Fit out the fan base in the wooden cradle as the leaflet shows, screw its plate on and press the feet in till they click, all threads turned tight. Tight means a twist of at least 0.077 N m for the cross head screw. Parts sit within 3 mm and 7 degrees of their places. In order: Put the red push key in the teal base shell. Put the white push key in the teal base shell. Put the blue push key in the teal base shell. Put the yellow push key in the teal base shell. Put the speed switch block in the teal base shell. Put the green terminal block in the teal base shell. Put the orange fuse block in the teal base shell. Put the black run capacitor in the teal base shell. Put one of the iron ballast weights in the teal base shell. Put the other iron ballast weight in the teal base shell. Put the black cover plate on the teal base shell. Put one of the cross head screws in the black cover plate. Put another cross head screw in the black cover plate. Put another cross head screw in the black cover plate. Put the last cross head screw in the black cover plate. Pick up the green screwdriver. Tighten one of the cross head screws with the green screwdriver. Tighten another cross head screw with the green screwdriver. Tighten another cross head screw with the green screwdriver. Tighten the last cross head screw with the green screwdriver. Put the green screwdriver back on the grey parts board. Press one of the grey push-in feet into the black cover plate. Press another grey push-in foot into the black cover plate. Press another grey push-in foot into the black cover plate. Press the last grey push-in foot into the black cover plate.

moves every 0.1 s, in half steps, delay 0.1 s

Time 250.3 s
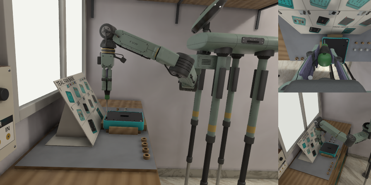C511 R465534469500600500499500600031e549505463

hold
hold
R500498502500494500500
R500496502500482500500
R500494500500444500500
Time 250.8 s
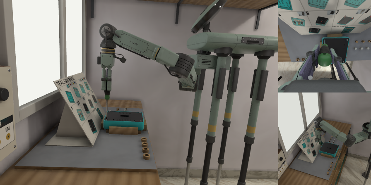C511 R465534469500600500496500600031e549504463

R500496498502402500500
R500498498500384500500
R500500500500380500500
R502500500500378500500
R502498498500380502500e513474507
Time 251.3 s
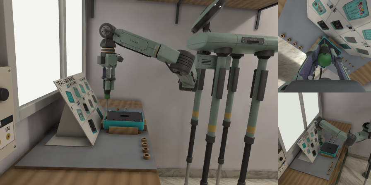C511 R465533469500600500417500556031e551500464

R502500498500378500500
R502498500500380500500
R500498502500378500500
R500500502500380500500
R500500500500380500500e505488505
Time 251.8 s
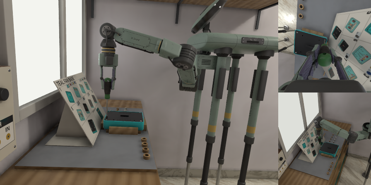C511 R465533469500600500414500449031e553493467

R502500500500380500500e504494501
R502500500500380500500
R500500502500380500500e502500500
R500500502500378500500e500504500
R500500500500380500500e501510496
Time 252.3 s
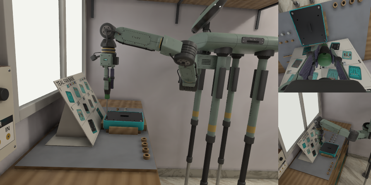C511 R465533469500600500508500400031e553492467

R500500500500380500500
R500500500500380500500e498504498
R500498502500378500500
R498500500500382500500e500502500
R500504500500400500500e499508496
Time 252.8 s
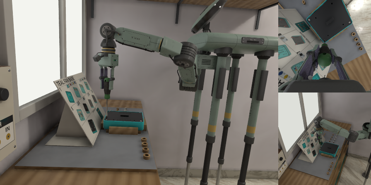C511 R465533469500600501593500463031e553492467

R500508500500434500500
R500506500500506500500
R500504500502578500500
R500504500502610500500
R500504502502616500500
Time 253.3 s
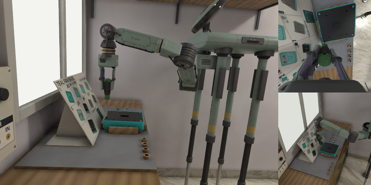C511 R465534469500600500593500464031e553495466

R500504502500616500500e497516495
R500504500502618500500
R500504500502618500500
R500504500502616500500
R498502502502618500500
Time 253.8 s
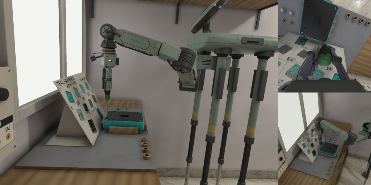C511 R466534469500600500514500401031e551500464

R498502500502620498500
R500502500502620498500e500506498
R500502500500616500500e504496499
R500502500500616500500
R498502500500616498500e496508499
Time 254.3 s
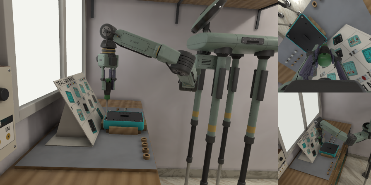C511 R466534469500600500419500441031e551502463

R498502500500616498500e502494502
R500502500500616500500
R500502500500616500500
R498502500500616500500e502498500
R498502500500616500500e503492503
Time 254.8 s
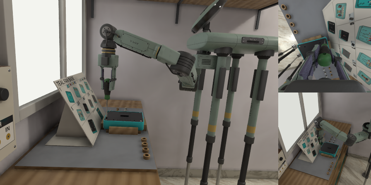C511 R465534469500600500410500543031e550502463

R498502502500614500500
R498502502500600500500
R500502500502584500500
R500502500502562500500
R500502502500544500500
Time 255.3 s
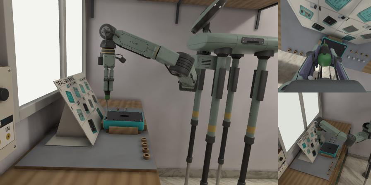C511 R465534469500600500476500597031e550504463

R500502502500524500500
hold
hold
R498502502500494500500
R498498502500486500500
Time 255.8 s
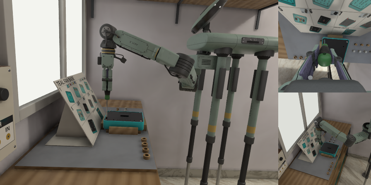C511 R465534469500600500488500599031e549505463

R500494500
R500486500502490502500
R500472502502468502500
R499464504500440500500
R499468512500416500500
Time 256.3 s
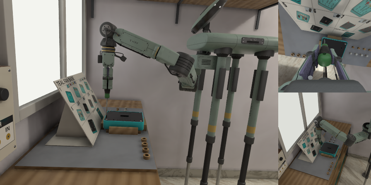C511 R465530469499600501467499595031e549501465

R499478520500400500500
R501488525500394500500
R500496527500392500500e508470510
R500502527502394500500e510474509
R500502529502392500500e508474510
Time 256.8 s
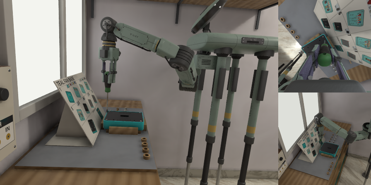C511 R465526475500600500405500530031e550494467

R498502528502392500500e508474512
R498502526500392500500e504478511
R501502525500392500500e499494504
R500500527502392500500e498498502
R498500526502394500500e496502501
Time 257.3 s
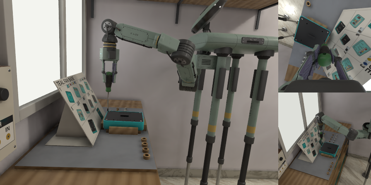C511 R465527482500600500423500436031e551490469

R498498526500394500500e495500503
R498500526500392500500e494504501
R500500527500392500500e495498503
R501500525502392500500e493500503
R500498527502392500500e495496505
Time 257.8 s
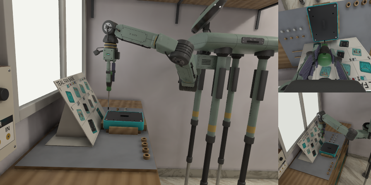C511 R464527489500600500511500401031e549490470

R498498526500394500500e491502502
R498498526500392500500e493496505
R500498527502390500500e493498505
R500496527502390498500e489504504
R500496529500394498500e488500506
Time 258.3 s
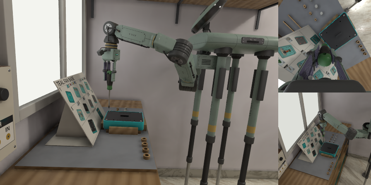C511 R464526496499600501590501456031e547490471

R498498528500394500500e490496506
R500504527500394500500e495498503
R501510525502394500500e500486508
R500520516502408500500e505486507
R498522508500424500500e497510495
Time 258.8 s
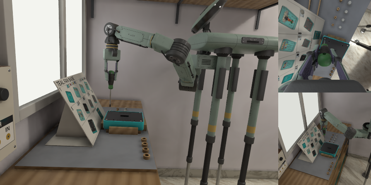C511 R464528504500600501587500550031e547487473

R500516502500456500500e494518490
hold
hold
hold
R500504500500496500500
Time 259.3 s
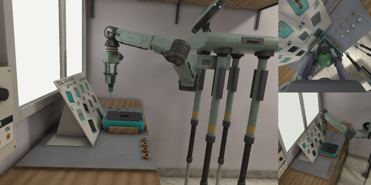C511 R464530504499600500570500571031e546490471

R500510500500494500500
R500512500
R500512500500506500500
R500508500500544500500
R500504500502586498500
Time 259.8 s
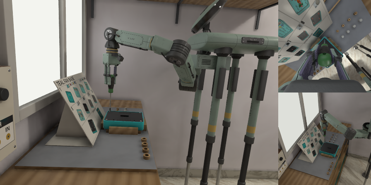C511 R464533504499600500572500569031e546491471

R500504500500608498500
R502504502500612500500
R502504500500612500500e484542488
R500504500502614498500
R500504498502614498500e493520494
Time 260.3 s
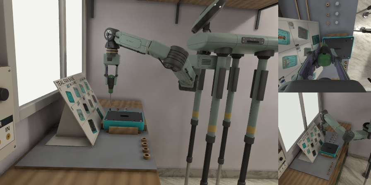C511 R464533504500600500598500478031e542500468

R500504500502616500500e500504498
R502504500500612500500
R500504500500614500500e500500500
R500504500502612498500
R500504498502614498500e504496499
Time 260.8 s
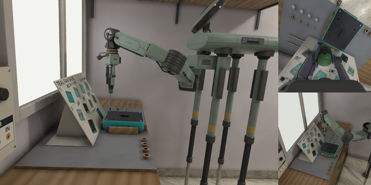C511 R464533504500600500530500405031e541501468

R500504500502614500500
R500504500502612500500e502500498
R498504500500614498500e502498500
R500504500500614498500e500502500
R500504500500610498500e502498500
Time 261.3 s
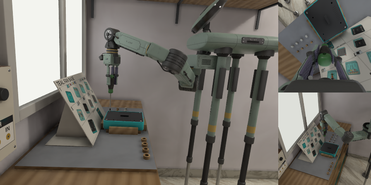C511 R464533504500600500432500427031e542501468

R500504500500610498500
R498504500500614498500e500504498
R498504500500614498500e500500500
R500504500500612500500e500504498
R500504500500612500500e502500498
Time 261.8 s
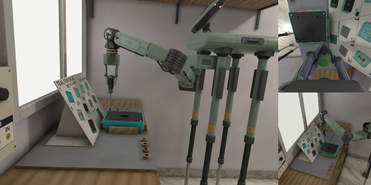C511 R464533504500600500402500521031e542501468

R498504500500612500500
R498504500500614498500e502496500
R498504500500612500500e502496500
R500504500500612500500
R500504502500614500500e493522496
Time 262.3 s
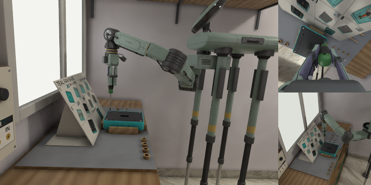C511 R464533504500600500468500595031e541502468

R500504502500606500500e500502500
R500504500502566500500
hold
hold
hold
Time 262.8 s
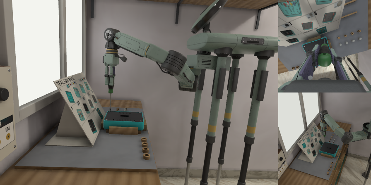C511 R464533504500600500528500596031e541502468

R500500502500496500500
R500496500500482500500
R500494500502442500500e509478504
R500496498502402500500
R500498500500382500500
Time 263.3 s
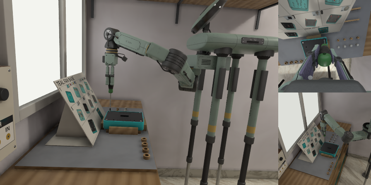C511 R464532504500600500488499599031e543499469

R500500500500378500500
R500498498500382500500e518460512
R500498498500380500500e509480506
R500498500500378500500e504494501
R500500500500380500500e498504498
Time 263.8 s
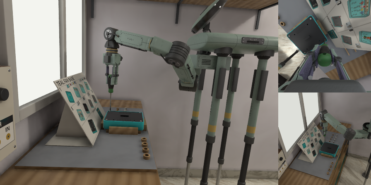C511 R464532504500600500405500532031e545492471

R502500500500382500500e504496501
R502500500500380500500e500502500
R502500500500378500500e504496501
R500500500500380500500e500500500
R500500500500378500500e498502500
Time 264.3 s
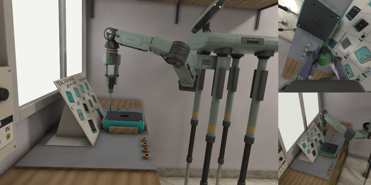C511 R464532504500600500430501429031e546492471

R500500502500380500500e498502500
R500498502500380500500e502498500
R502498502500380500500e502498500
R500500500500378500500e498506498
R500500500500378500500e500498500
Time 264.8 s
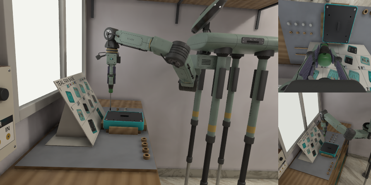C511 R464532504500600501534500406031e545492470

R500500500500382500500e500500500
R500500500500382500500e502496502
R500504502500402500500e498504500
R500506500500434500500e495514495
R500506500500506500500
